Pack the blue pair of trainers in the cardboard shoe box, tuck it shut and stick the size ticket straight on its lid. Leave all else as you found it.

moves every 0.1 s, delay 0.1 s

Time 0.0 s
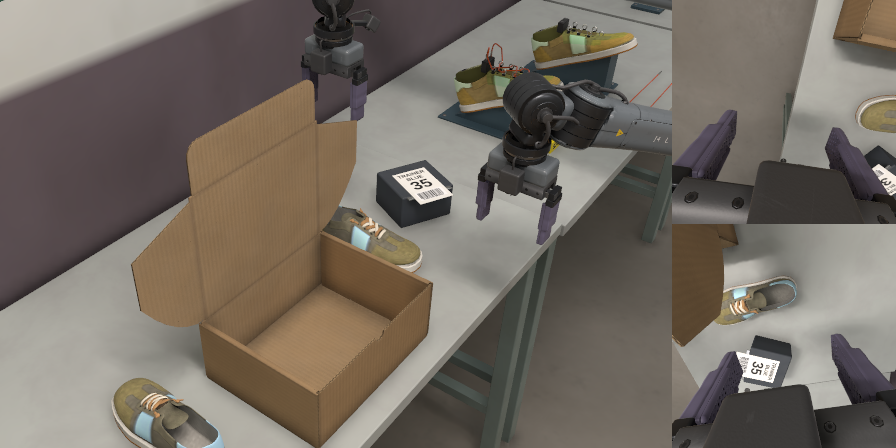C536 R499662559500600500421500561094e507568627 L570679493500600500421500561094e655650511

hold
R500501499499498500500 L500504499498501503500
R501503497498496500500 L499509496494503508500
R504507495496491499500 L502515492489506514500
R505511492493486499500 L504520488484509520500
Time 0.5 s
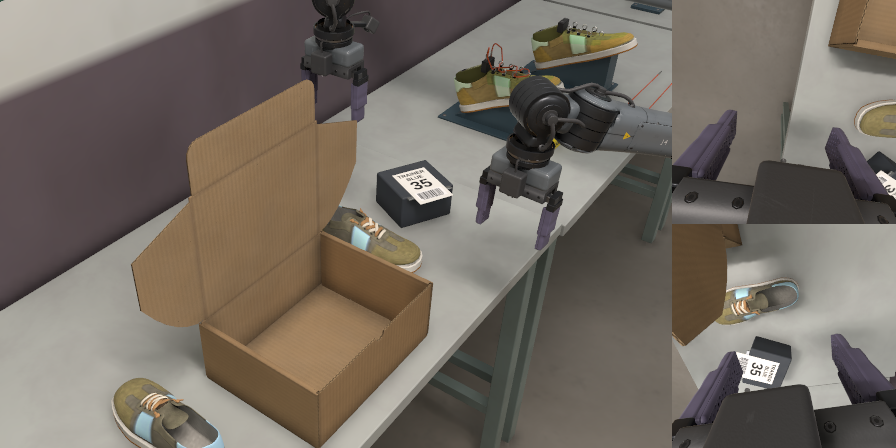C536 R500663558501600497417502555094e507569628 L569682491488599491424497565094e663652508

R507513491492481499500 L509520487482513521500
R509513491491477499500 L513515486481516518500
R509512493491472500500 L517510483481519514500
R510510496492468501500 L523508480482522510500
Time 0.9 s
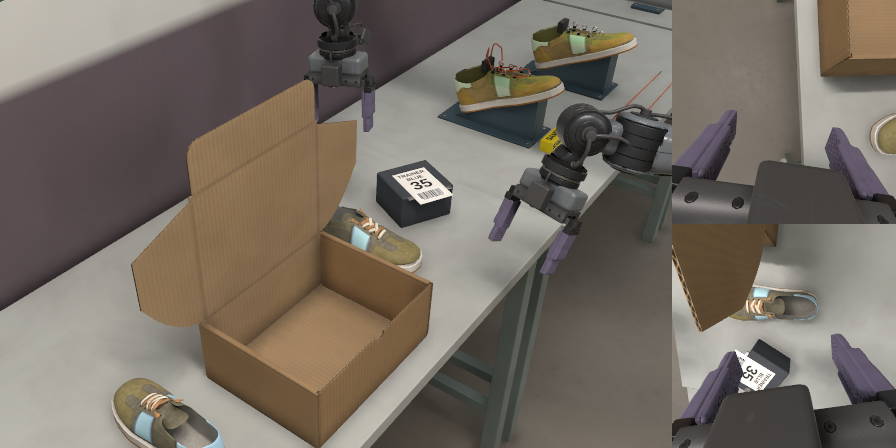C536 R503669554505599485403509522094e509571632 L575689485458586471442500582094e686648483

R511508498493466502500 L528506479484523507500
R511506501494465503500 L530504478486525505500
R511505504495465503500 L529503479488526504500e540461466
R512505507497465504500 L529502479490526502500
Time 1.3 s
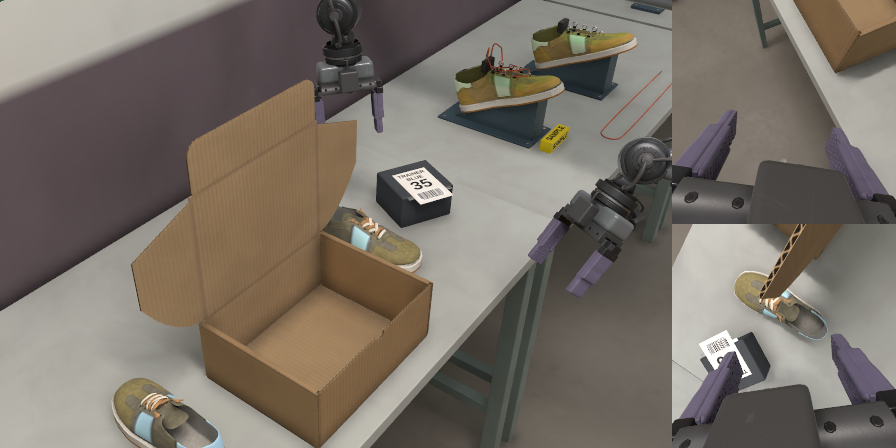C536 R508672555511597480405505470094e511572634 L588691476440575472476516596094e704630461

R511504507497464505500 L529500477492527500500
R511504507497465505500 L529499478494527498500
R509504507498471505500 L525499482497522497500
R506503505499480504500 L518498487499516497500
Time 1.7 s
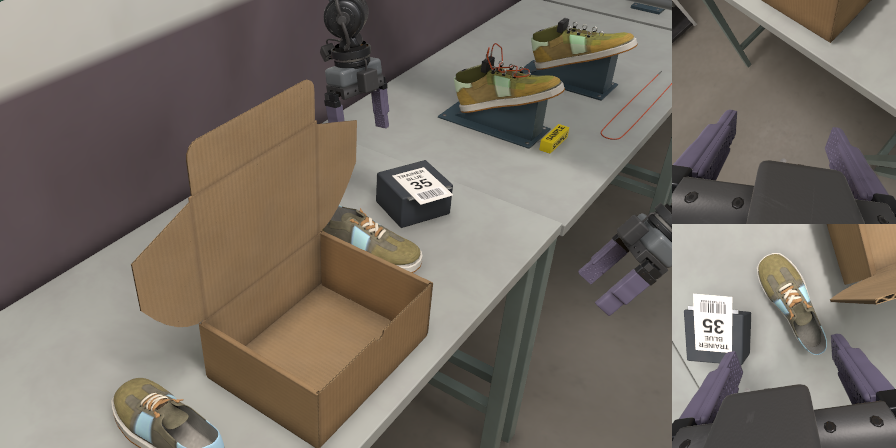C536 R513674558513598483432496427094e511573636 L600691466434574489513525596094e717615453

R503501503500489502500 L509499493499509498500
R501500501500496501500 L503500497
hold
R500500500500500500500
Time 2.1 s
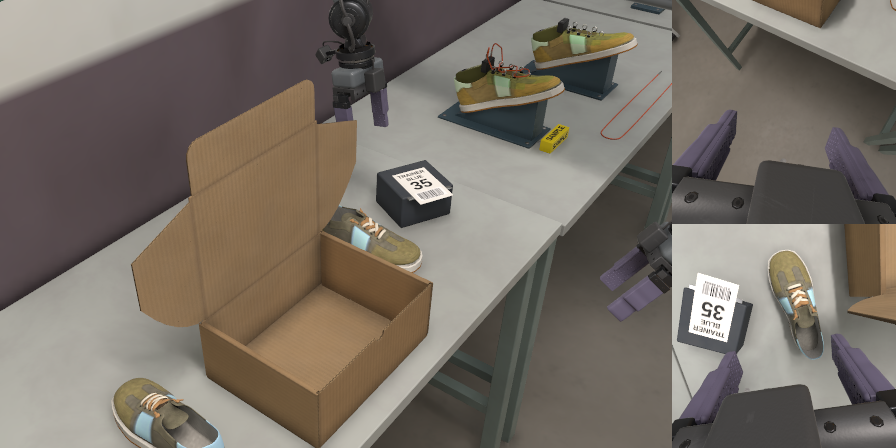C536 R514674559513598484439495421094e511573636 L603691465435576494522526594094e719611452

hold
B501500497
B503501490
B505502480
R499500500 B507503470
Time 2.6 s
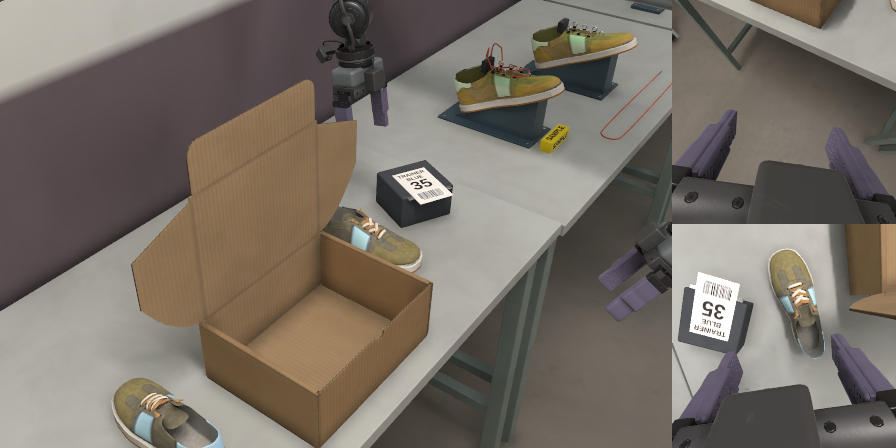C536 R513674560513598483438495422094e513573638 L600691465435576495523526594094e715611449

B510504460
B513505451
B515506444
B516506437
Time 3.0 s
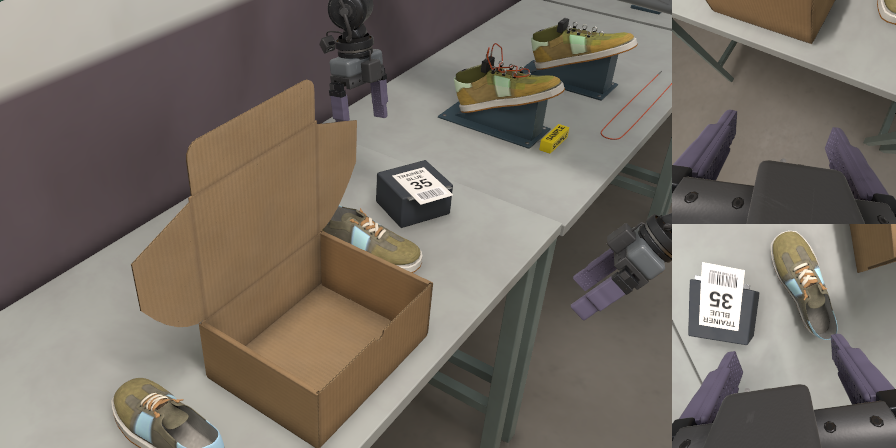C536 R512674572510598482428495431094e524573650 L586691466435576504535526590094e696611433

B517506431
B519506427
B520507424
B520507422
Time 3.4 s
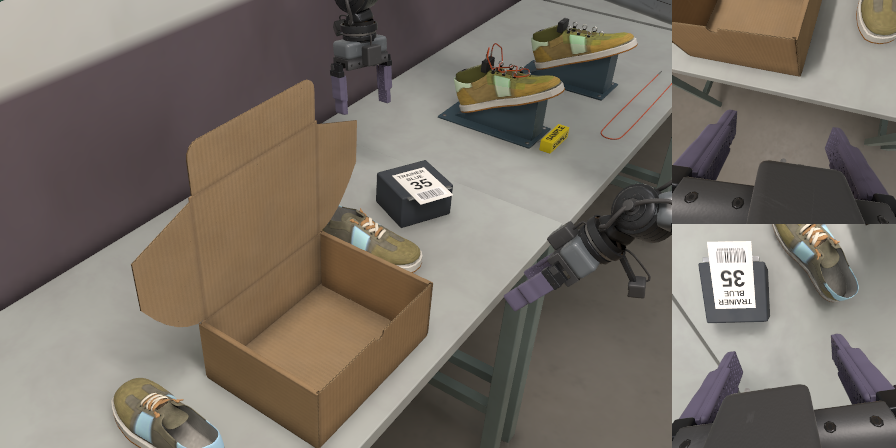C536 R515674591506598480415495448094e543573665 L564691471437576518554526580094e663611416

B520507421
B520507421
B520507424
B519507427
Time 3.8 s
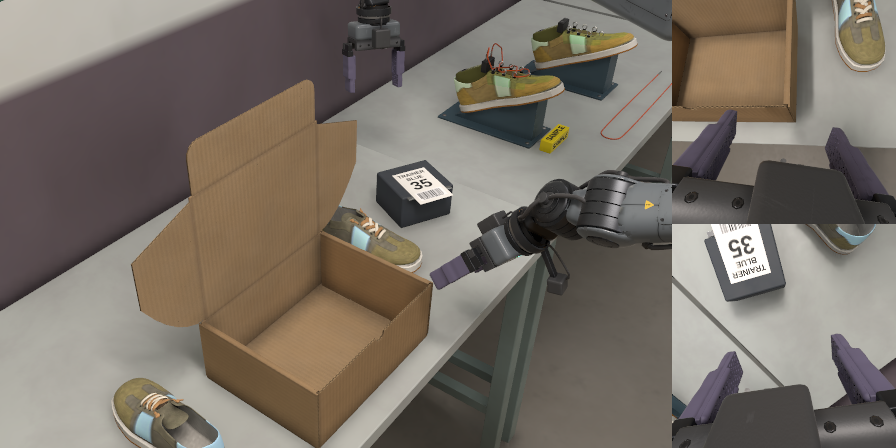C536 R522674611501598479405495470094e567573677 L541691483443576532571526565094e624611406

B517506431
B516505437
B514505444
B512505452
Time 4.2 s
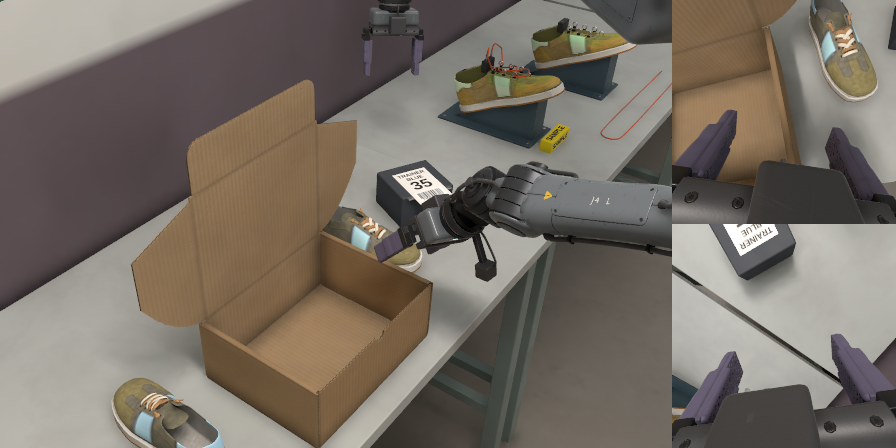C536 R531674627497598479401495490094e588573681 L524691498451576543583526549094e591611405

B510504461
B508503471
B505502480
B502501490
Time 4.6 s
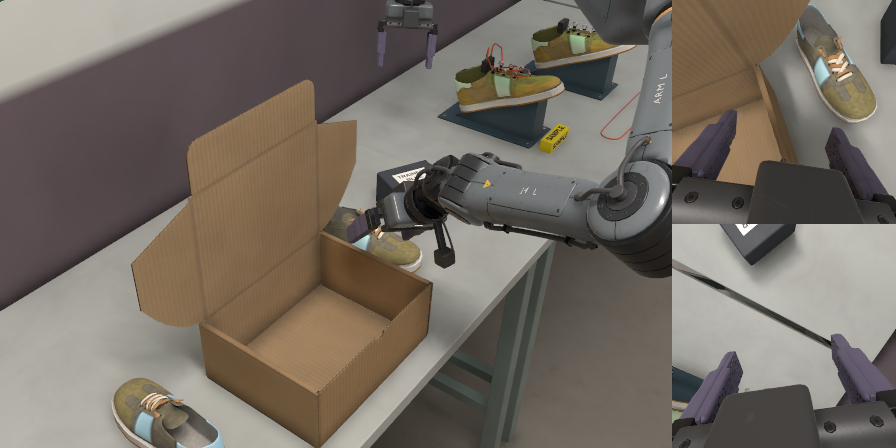C536 R538674634495598480400495501094e599573682 L516691507456576549588526539094e575611406

hold
hold
hold
hold
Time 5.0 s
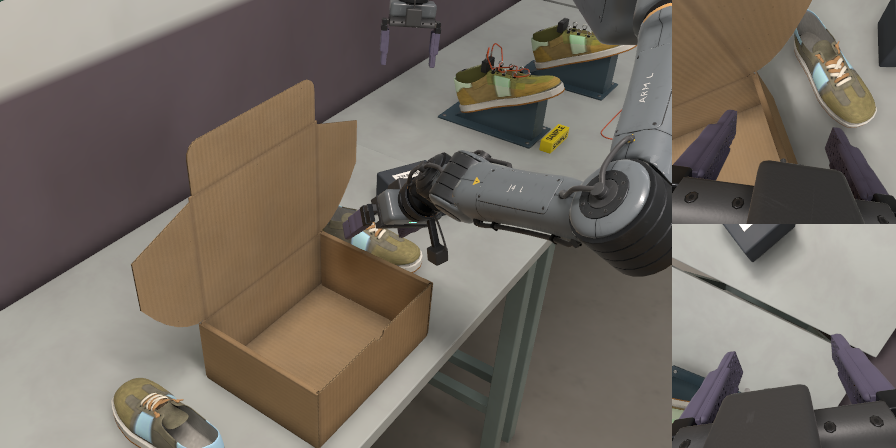C536 R539674635494598480400495502094e599573682 L516691507457576549589526539094e574611406

R499500499500499500494 L500500499500501500466
R497502493502494502500 L499500492499504500500
R493504484504488504500 L497500483497508499500
R487510469506479507500 L496500471494514498500
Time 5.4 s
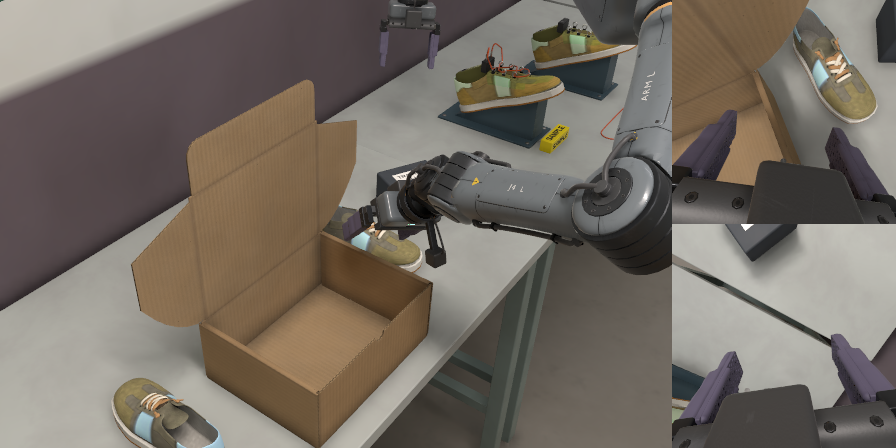C536 R537675632494598482401492492088e595573682 L515691504460577550591526532083e574609405

R482516457508472510500 L495500461492519498500
R481520450509473511500 L495501458492520498500
R482522448509476511500 L496501461493519497500
R484523448508479510500 L497501465493518496500
